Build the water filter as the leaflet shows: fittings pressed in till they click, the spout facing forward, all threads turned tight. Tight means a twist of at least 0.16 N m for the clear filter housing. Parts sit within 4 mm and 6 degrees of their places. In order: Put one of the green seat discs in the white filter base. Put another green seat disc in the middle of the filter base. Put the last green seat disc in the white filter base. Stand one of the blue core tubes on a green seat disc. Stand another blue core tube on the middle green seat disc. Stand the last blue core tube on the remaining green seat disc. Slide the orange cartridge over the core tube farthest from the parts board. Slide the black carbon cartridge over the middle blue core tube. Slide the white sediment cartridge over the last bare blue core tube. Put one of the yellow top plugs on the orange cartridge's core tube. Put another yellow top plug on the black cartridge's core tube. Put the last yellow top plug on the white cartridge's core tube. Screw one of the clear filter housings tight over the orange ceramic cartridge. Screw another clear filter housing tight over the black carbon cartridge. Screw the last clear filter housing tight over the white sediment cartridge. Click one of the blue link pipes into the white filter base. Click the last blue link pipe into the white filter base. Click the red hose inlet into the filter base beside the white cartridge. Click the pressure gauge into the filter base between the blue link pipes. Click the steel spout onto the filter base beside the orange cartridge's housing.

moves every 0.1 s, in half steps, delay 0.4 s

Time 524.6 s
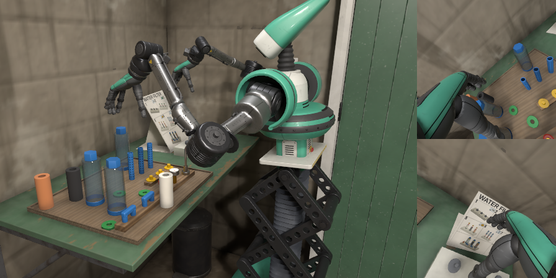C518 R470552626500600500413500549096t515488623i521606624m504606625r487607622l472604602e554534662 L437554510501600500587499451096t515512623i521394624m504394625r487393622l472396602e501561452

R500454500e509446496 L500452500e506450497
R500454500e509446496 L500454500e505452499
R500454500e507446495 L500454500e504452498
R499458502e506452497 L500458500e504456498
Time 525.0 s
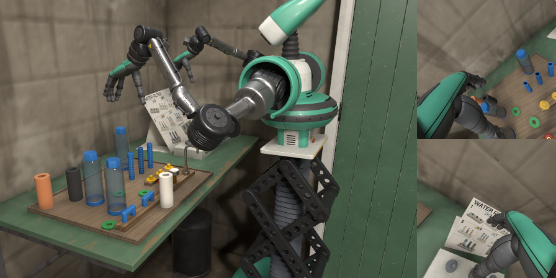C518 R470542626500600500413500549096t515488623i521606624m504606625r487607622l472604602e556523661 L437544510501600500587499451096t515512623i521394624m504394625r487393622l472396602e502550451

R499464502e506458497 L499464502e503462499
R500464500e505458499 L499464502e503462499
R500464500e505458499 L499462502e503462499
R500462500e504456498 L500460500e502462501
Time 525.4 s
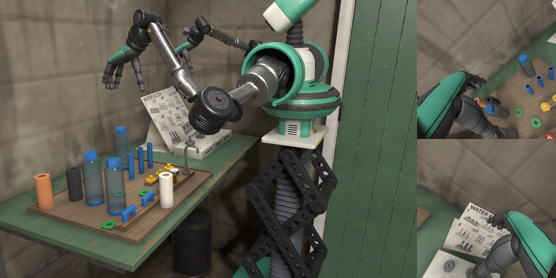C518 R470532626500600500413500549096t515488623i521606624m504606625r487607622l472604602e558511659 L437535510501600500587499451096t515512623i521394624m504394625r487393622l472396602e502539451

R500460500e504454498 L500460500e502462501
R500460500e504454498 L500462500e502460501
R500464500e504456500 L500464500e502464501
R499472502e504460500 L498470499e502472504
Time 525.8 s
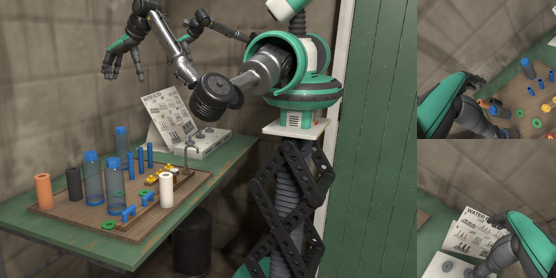C518 R470525627500600500413500549096t515488623i521606624m504606625r487607622l472604602e559503659 L437527510501600500587499451096t515512623i521394624m504394625r487393622l472396602e503531451

R499482502e503470502 L498482499e502482504
Re502484501 Le501494503
hold
L502500501
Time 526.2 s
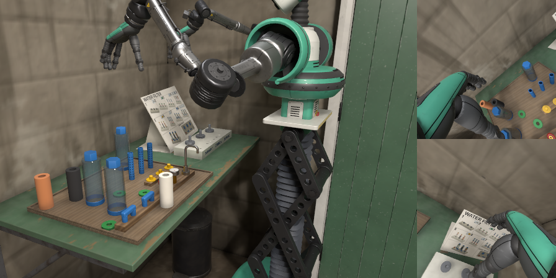C518 R470518626500600499413500549096t515488623i521606624m504606625r487607622l472604602e559495658 L437520510501600500587499451096t515512623i521394624m504394625r487393622l472396602e503525451

hold
hold
B500500501
B500501507
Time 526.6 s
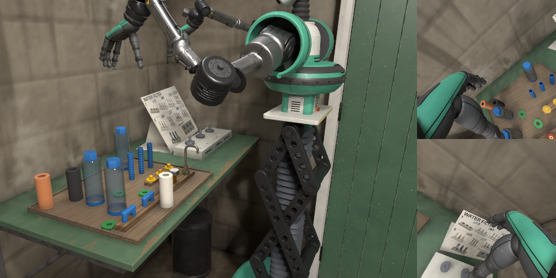C518 R469517627500600499413500549096t515488623i521606624m504606625r487607622l472604602e560492659 L436519510501600500587499451096t515512623i521394624m504394625r487393622l472396602e503523452

B501504517
B502506529
B503508540
L496500495 B504510551
B504513560
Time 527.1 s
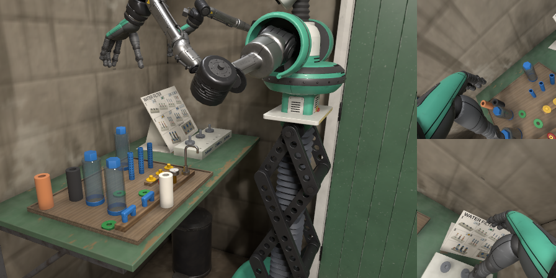C518 R468517625500600499412500548096t515488623i521606624m504606625r487607622l472604602e557491658 L437519509501600500588499452096t515512623i521394624m504394625r487393622l472396602e505523450

B504514568
B504515574
B505516578
B505517581
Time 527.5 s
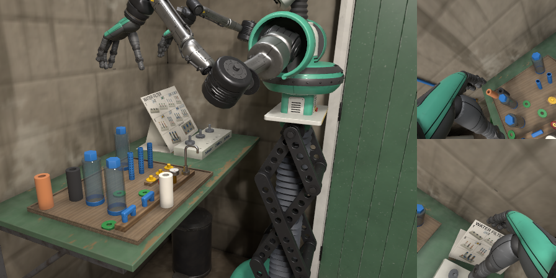C518 R457517608500600499407500537096t515488623i521606624m504606625r487607622l472604602e539491651 L440519488501600500593499463096t515512623i521394624m504394625r487393622l472396602e517523437

B505517582
B505516581
B505516577
B504515573
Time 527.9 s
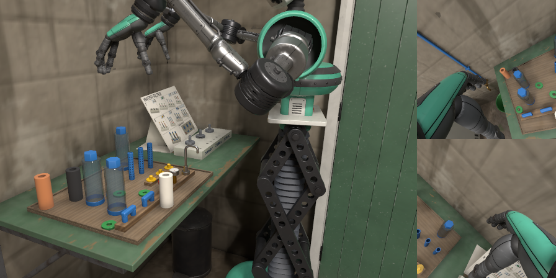C518 R443517575500600499401500516096t515488623i521606624m504606625r487607622l472604602e514491634 L453519455501600500599499484096t515512623i521394624m504394625r487393622l472396602e539523421

B504514566
B504511558
B503510549
B502508539
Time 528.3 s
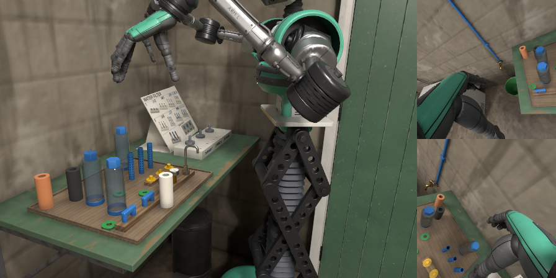C518 R436517538500600499400500493096t515488623i521606624m504606625r487607622l472604602e492491612 L473519423501600501600499507096t515512623i521394624m504394625r487393622l472396602e564523411

B502506527
B502502514
hold
hold
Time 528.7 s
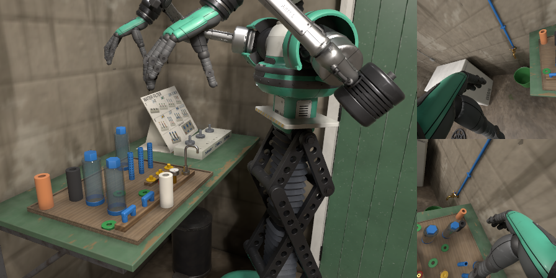C518 R437517512500600500403500477096t515488623i521606624m504606625r487607622l472604602e481491596 L492519404500600501597499523096t515512623i521394624m504394625r487393622l472396602e582523407

hold
hold
hold
hold
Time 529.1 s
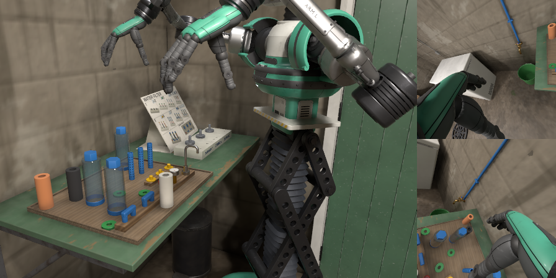C518 R438516506500600500404500474096t515488623i521606624m504606625r487607622l472604602e479491593 L496519401500600501596499526096t515512623i521394624m504394625r487393622l472396602e585523406

hold
hold
hold
R500500500
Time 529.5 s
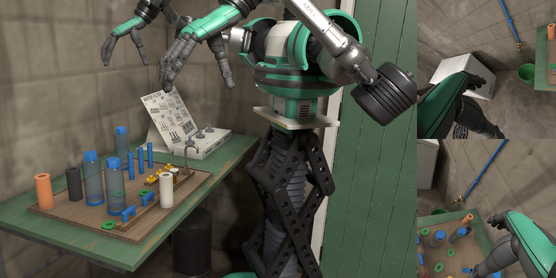C518 R438516507500600499404500474096t515488623i521606624m504606625r487607622l472604602e479491593 L496519401500600501596499526096t515512623i521394624m504394625r487393622l472396602e585523406

R506504494495500497500
R514512485487502490500
R521520475478504482500e499514506
R530526464470506476500e499516506
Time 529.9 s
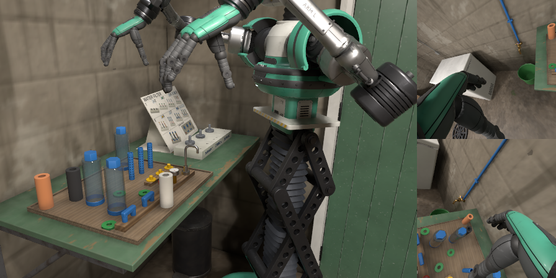C518 R438517507500600499404500474096t515488623i521606624m504606625r487607622l472604602e479491593 L496519401501600501596499526096t515512623i521394624m504394625r487393622l472396602e585523406

R540532456462510466500e498528511
R549532448454514457500e498534511
R558526444449520445500e499540513
R567520442444526433500e500548512
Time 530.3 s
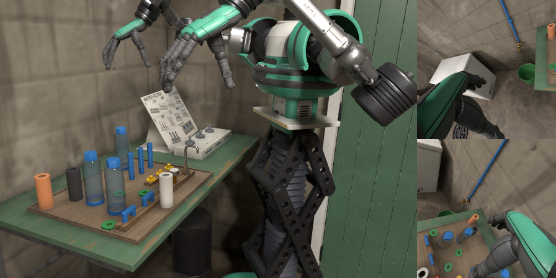C518 R441520502509599488403506475096t515488623i521606624m504606625r487607622l472604602e479494594 L496519401500600501596499526096t515512623i521394624m504394625r487393622l472396602e585523406

R569506441440530421500e503554518
R567492444440536409500e506552522
R561480452442542397500e509558524
R547466463445546384500e513562526
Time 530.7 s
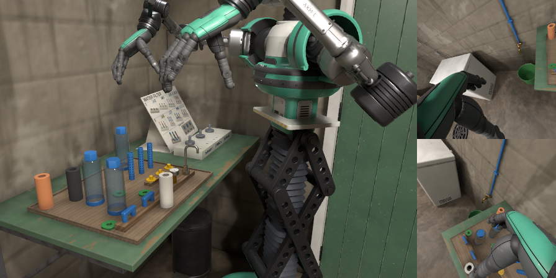C518 R453525490536581455407531481096t515488623i521606624m504606625r487607622l472604602e479503596 L496519401501600501596499526096t515512623i521394624m504394625r487393622l472396602e585523406

R529454475447548374500e518562529
R506458490451546362500e521562531
R484462504456546354500
R462474517460544347500
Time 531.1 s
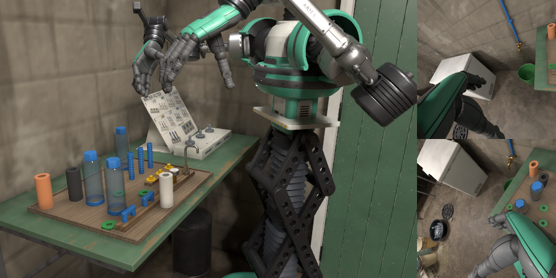C518 R467520477554521418439577480096t515488623i521606624m504606625r487607622l472604602e480514601 L496519401501600501596499526096t515512623i521394624m504394625r487393622l472396602e585523406

R445492530460540342500
R435514540461536341500
R430538547463534342500
R432560553464532344500
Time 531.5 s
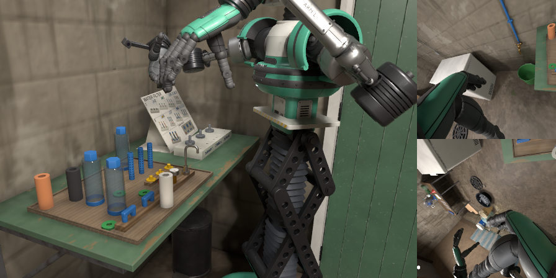C518 R465509475507456410519589458096t515488623i521606624m504606625r487607622l472604602e485526607 L496519401500600501596499526096t515512623i521394624m504394625r487393622l472396602e585523406

R439578557464532351500
R452592558465532359500
R467600557465532366500e540536526
R478604557466532376500e538528527
